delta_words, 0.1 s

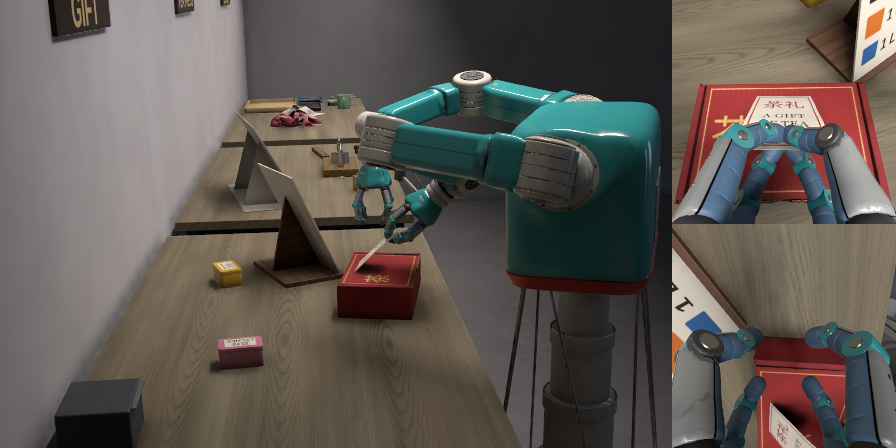R 72 523 2019, -3 100 0, 63 1 -78, 50, tips 0 -32 123, 32 0 123, 0 32 123, -32 0 123. L 104 519 1843, -73 67 13, -34 -52 78, 1, tips 0 6 121, 7 0 122, 0 -8 122, -8 0 122. Base. Camera 665, -1 26 97, 100 3 0

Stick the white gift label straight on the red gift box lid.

R left 1 near 7 close 1i500500500m500500500r500500500 L right 3 down 14 near 1 tipaway 0 close 1t500494496i492500496m501508496r508502496 B500500500
